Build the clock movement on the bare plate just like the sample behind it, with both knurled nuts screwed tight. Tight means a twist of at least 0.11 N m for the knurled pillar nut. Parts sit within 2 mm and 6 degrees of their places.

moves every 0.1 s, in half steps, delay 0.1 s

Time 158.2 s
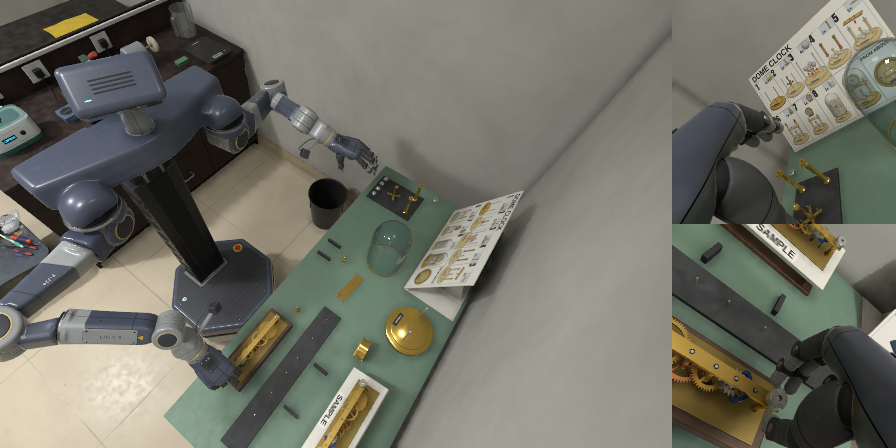C558 R446754287500600500581500441026t515526624i524567625m506568625r490540566l479539560e350678291 L535712437540591496415539535096t515512623i521394624m504394625r487393622l472396602e459702516

hold
Rt500506500i500494500m500496500
R498500501t500505500i500499500m500496500
Rt500505500m500496501
Rt500501499i499497499m501500500
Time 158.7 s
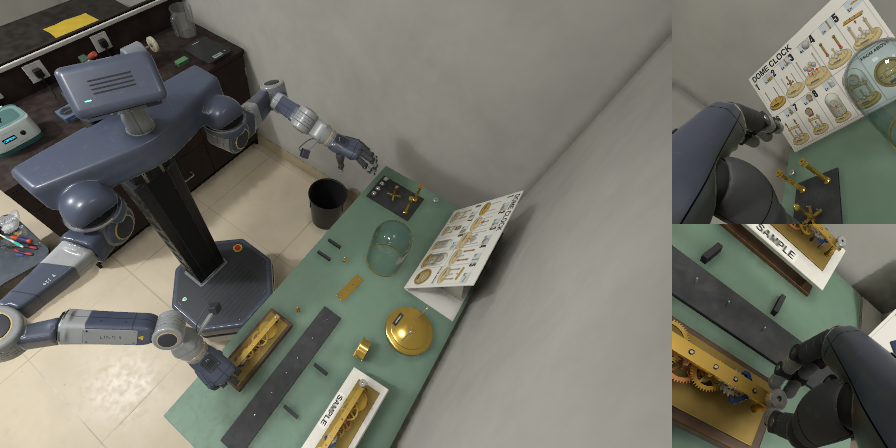C558 R446754287500600500581500441015t515533625i524564626m506563625r490540566l479539560e350678291 L535712437540591496415539535096t515512623i521394624m504394625r487393622l472396602e459702516

Rt501511496i498491498m500496498r500500499l500500499
Rt502520492i498487496m500491495r500500497l500500497
R498500501500508500500t502521492i498487496m499490495
R498500501500522500500i498487496r500500497l501500497e515502495
R498498501500532500500t504520492m500491496r500500497l501501498
R498498501500534500500t505521492r500500497l501501498
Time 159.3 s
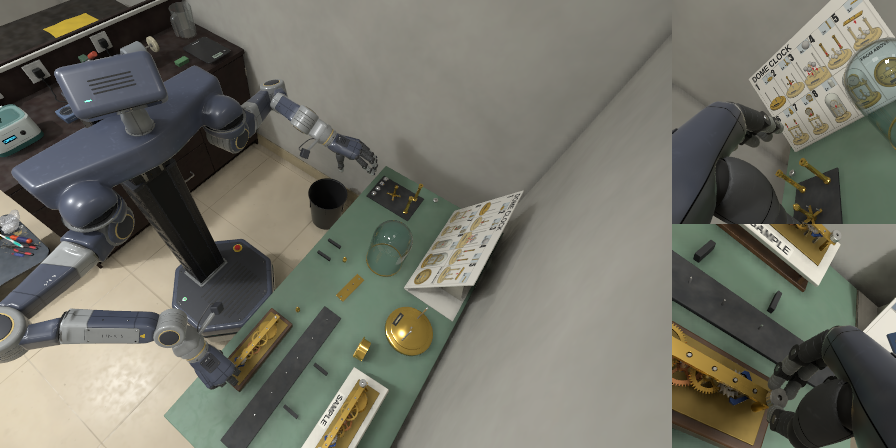C558 R446754287500600500574500433011t513535624i525561626m506562624r490540562l479540556e352678290 L535712437540591496415539535096t515512623i521394624m504394625r487393622l472396602e459702516

R498498501500534500500t505522492i497487495m500490496r500500497l500500498
R498498501498534501500r500500497l500500498
R498498501498536501500l500500498e533504492
R496498501500536500500t507522491r500501498l500501498
R496500501500534500500t508525489i497487495m499487494
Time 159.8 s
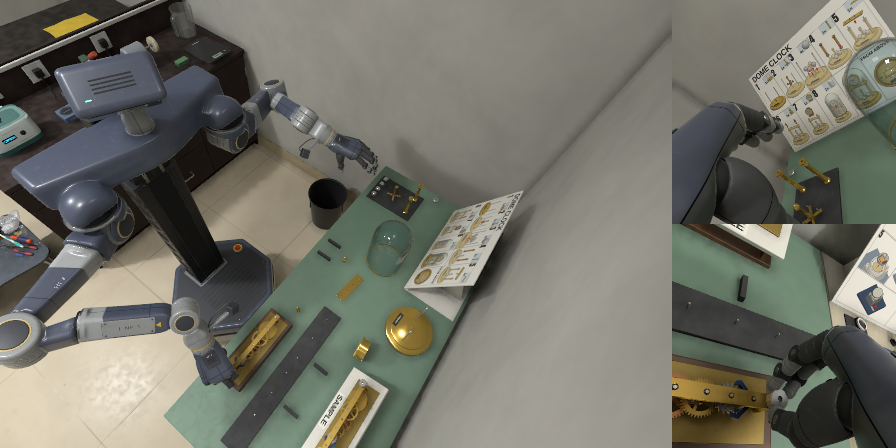C558 R446754287501600500551500414011t512535624i525560625m506562625r491540558l479540553e359681289 L535712437540591496415539535096t515512623i521394624m504394625r487393622l472396602e459702516

R496500501500534500500t509528488i497486495m499486494r499501499l500501499
R496498501501536502500t510528487i496485494m499485493r499501499l500501499e539504497
R498498499501536502500t511527488
R498498499500528500500t506514495i498492497m500493497
Rt501500500i501500500m501500500r501499501l500499501
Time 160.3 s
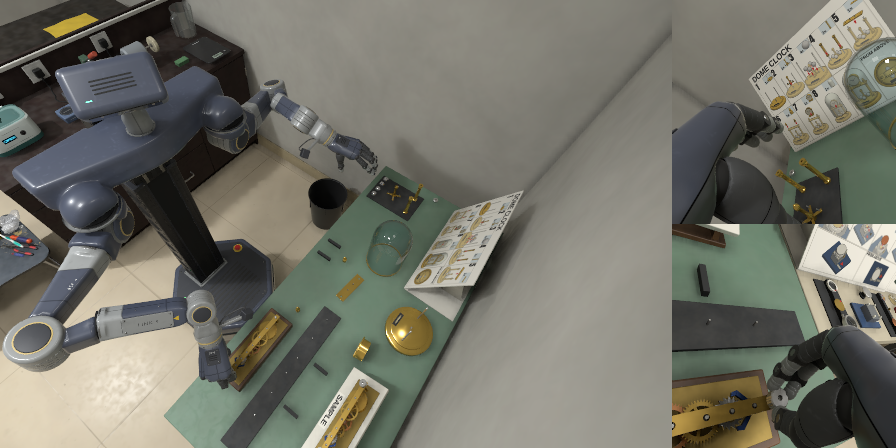C558 R446754288500600500521500402009t509537623i525560625m506562625r490542557l478542551e368683288 L535712437540591496415539535096t515512623i521394624m504394625r487393622l472396602e459703516

Rt502498500i500502500m500501500
Rt502497500i500504500m500502500
Rt502497500i499504500m499504500
Rt503491501i500507500m500508500r500500502l501500501
Rt503490501i499508500r499500504l500500503
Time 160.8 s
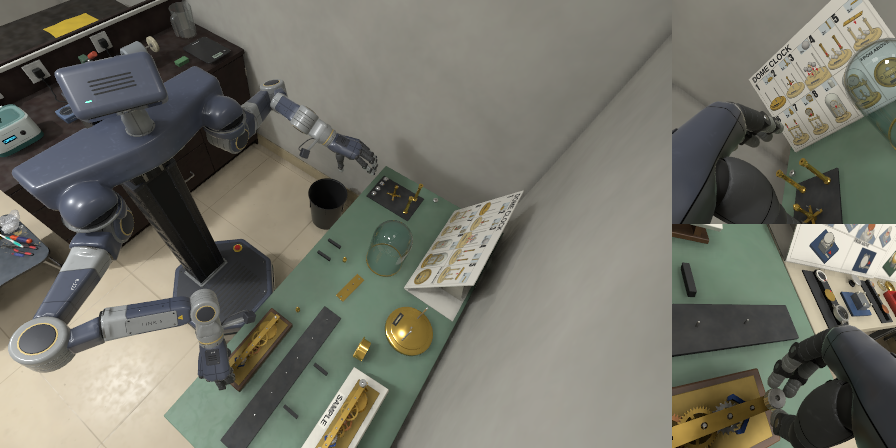C558 R446754287501600500515500401016t510533623i526564625m506565625r491541558l478541552e369684288 L534712437540591496415539535096t515512623i521394624m504394625r487393622l472396602e459703516

Rt503491501i499505500r499499504l500499503
Rt503495500r499500505
Rt502498500i499500500r500500504l500500502
Rl500500502
Rr500500502
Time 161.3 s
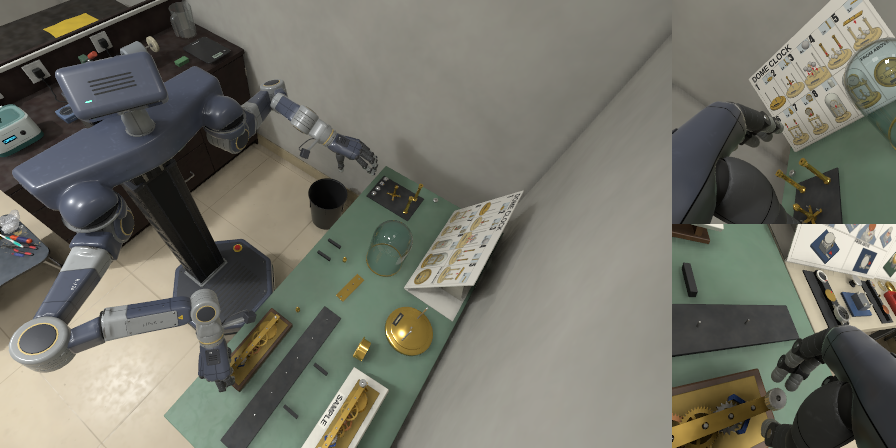C558 R446754287501600500516500401033t514523624i524571625m506571625r490540564l478540556e369684288 L535712437540591496415539535096t515512623i521394624m504394625r487393622l472396602e459703516

Rl500500502
hold
Rl501500501
R491492498498500501500
R479478492496496501500l501499501
R465460481496494499500e456466505
R453444475493492498500
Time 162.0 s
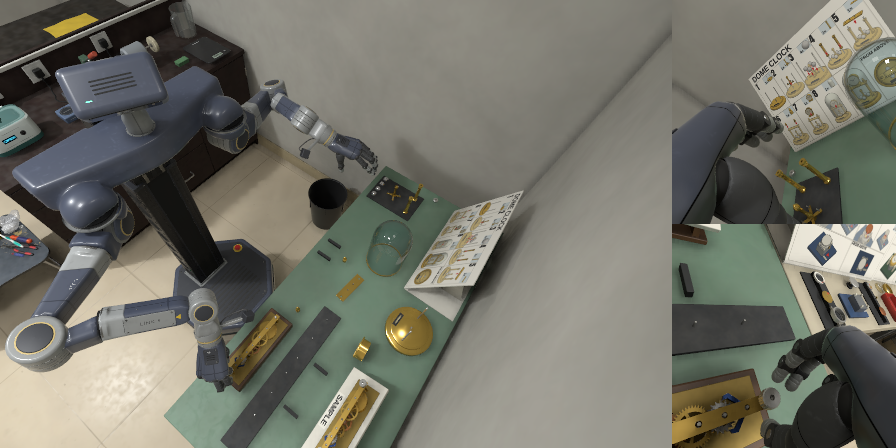C558 R443751286500600498518498402034t514522624i524571625m506571625r490540566l479540559e364680288 L535712437540591496415539535096t515512623i521394624m504394625r487393622l472396602e459703516

R448440474489486497500
R449442478485480498500
R454448480480476498500e417494523
R459452481478474496500e414502528
R461456482478474496500
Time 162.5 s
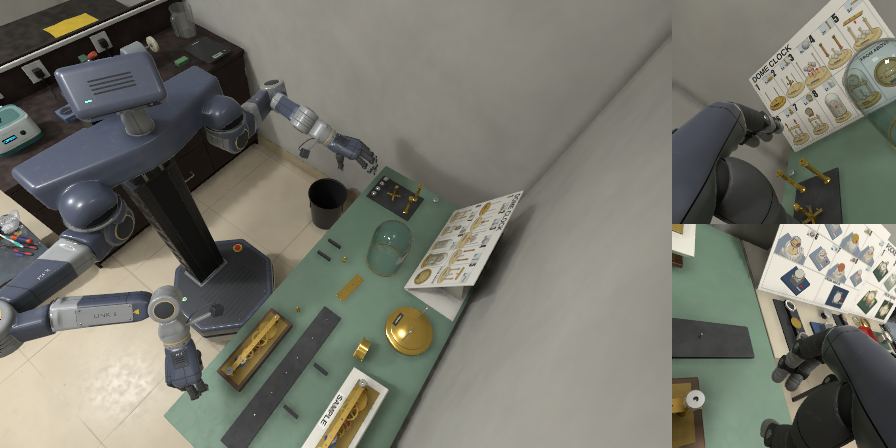C558 R432737280503599487531486406034t514522624i524571625m506571625r490540566l479539559e347674292 L534712437540591496415539535096t515512623i521394624m504394625r487393622l472396602e459702516

R461456482478474496500
R459454481480474498500
R454450478480476498500
R451446477482480497500e414504568
R448442474487484498500e423508571
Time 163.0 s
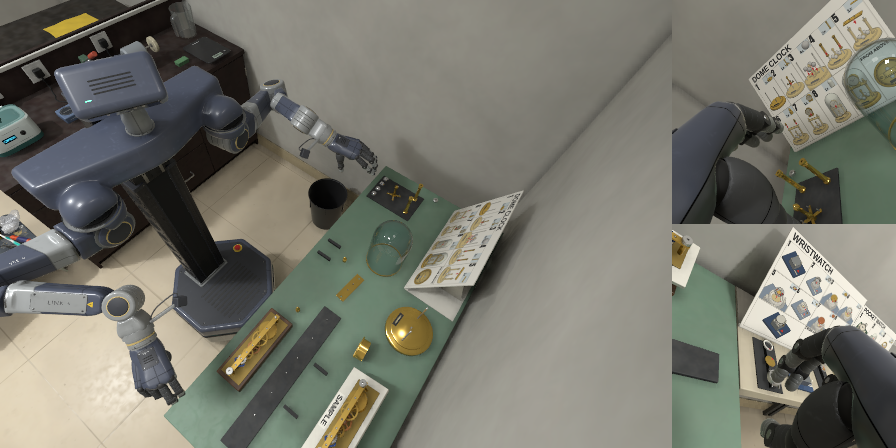C558 R421724274511594469552468421034t514522624i524571625m506571625r490540566l479539559e324670306 L535712437540591496415539535096t515512623i521394624m504394625r487393622l472396602e459702516

R453446476491488498500e437514563
R463456480493492498500e456512549
R475472487e474504531
Re489502512
R498498501500500500500
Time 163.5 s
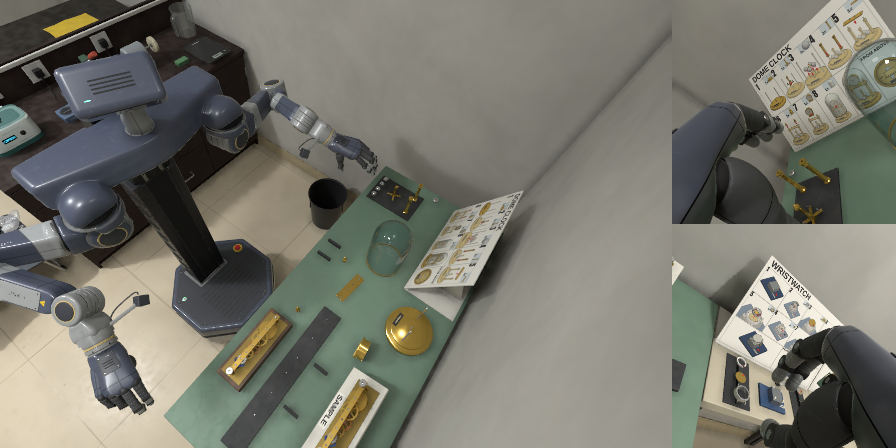C558 R411712268516591462559461429034t514522624i524571625m506571625r490540566l479539559e309672321 L534712437540591496415539535096t515512623i521394624m504394625r487393622l472396602e460702516

hold
hold
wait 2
R497500503
hold
hold
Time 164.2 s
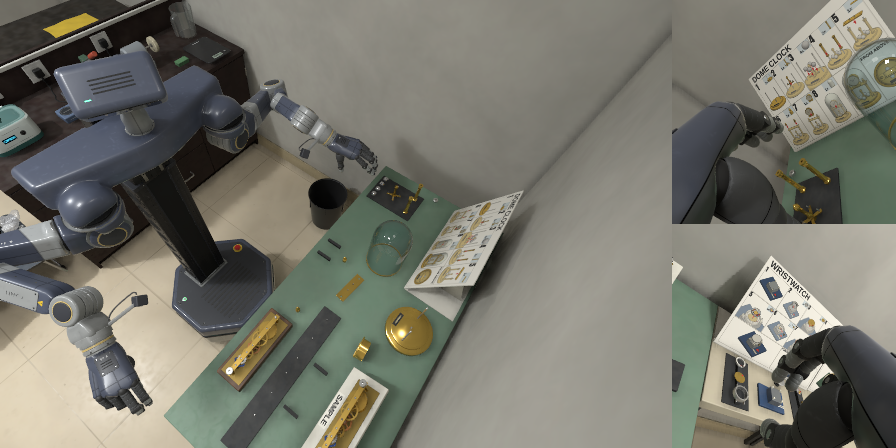C558 R410712268515591463559461429034t514522624i524571625m506571625r490540566l479539559e309673321 L535712437540591496415539535096t515512623i521394624m504394625r487393622l472396602e460702516

hold
Re498510499
Re496528495
Re497544490
Re499544490
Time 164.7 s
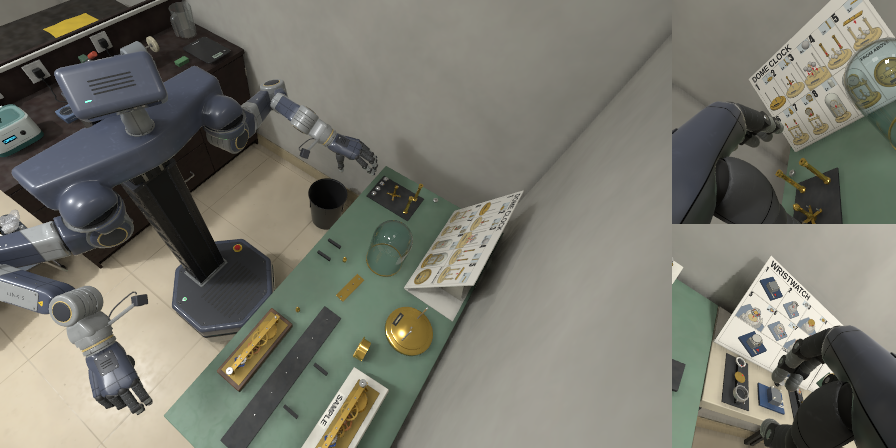C558 R410712268516591463559461429034t514522624i524571625m506571625r490540566l479539559e309676320 L535712437540591496415539535096t515512623i521394624m504394625r487393622l472396602e460703516

hold
hold
hold
hold
B504505500
B511514500
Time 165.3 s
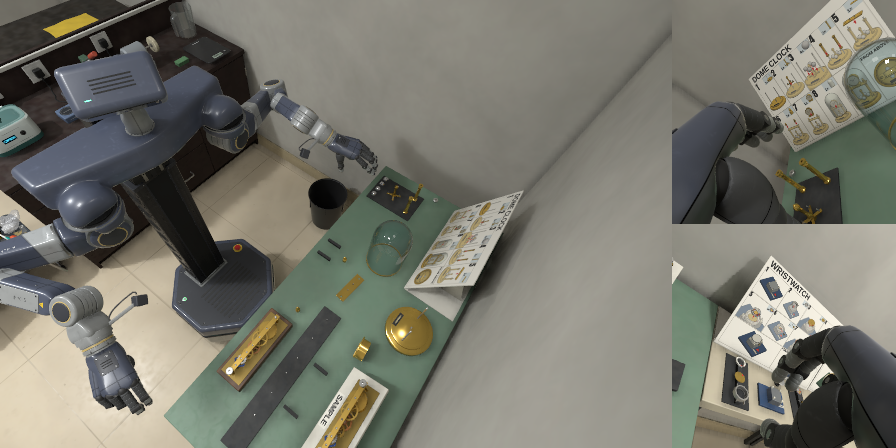C558 R410712268516591463559461429034t514522624i524571625m506571625r490540566l479539559e309681319 L535712437540591496415539535096t515512623i521394624m504394625r487393622l472396602e460702516

B520525500
B527535500
B533542500
B537546500
B538548500
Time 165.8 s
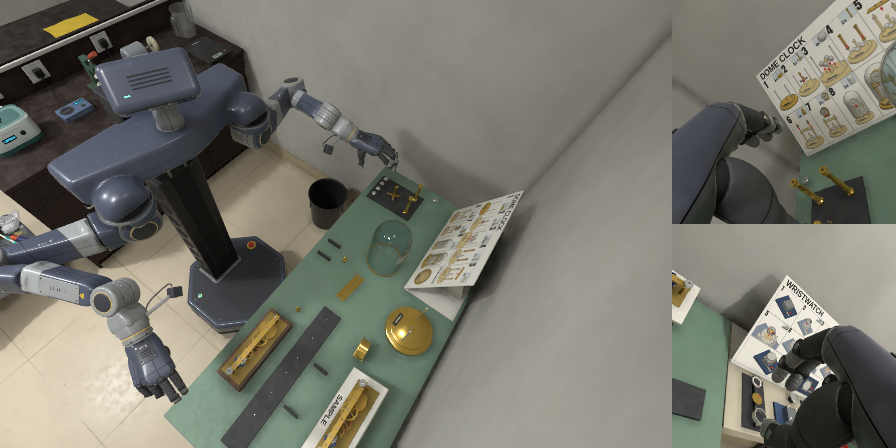C558 R431712274516591462559461429034t514522624i524571625m506571625r490540566l479539559e327681324 L556712443540591496415539535096t515512623i521394624m504394625r487393622l472396602e477703521

B536547500
B533543500
B529536500
B522528500
B514518500
